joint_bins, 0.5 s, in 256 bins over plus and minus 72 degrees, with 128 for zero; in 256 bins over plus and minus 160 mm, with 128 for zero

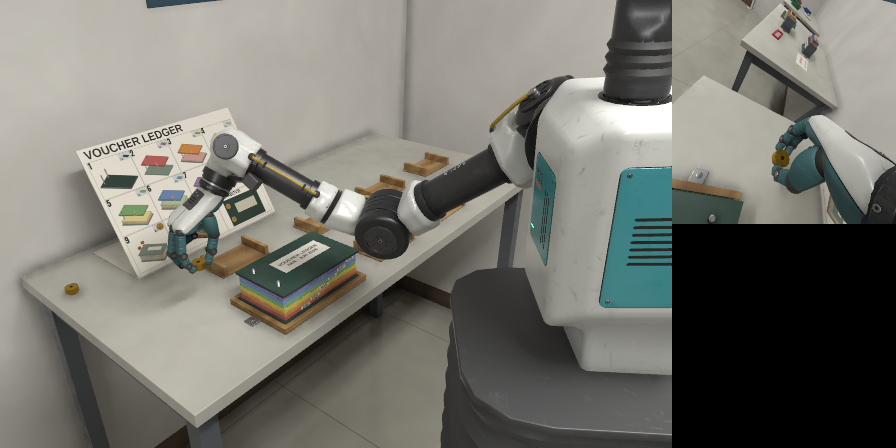R joints 46 17 76 40 -92 -40, 614 -283 116, 0 -1 -100, 73 68 0, 20, tips 15 29 124, 24 64 125, 7 65 125, -10 42 56, -22 41 51. Torso joints 333. Base. Camera 250 592 651, 10 -89 -45, -99 -10 -2

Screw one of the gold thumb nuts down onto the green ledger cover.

152 139 84 145 110 70 14 128 128 128 128 128 128 128 128 128 127 129 127 128 129 128 128 128 128 128
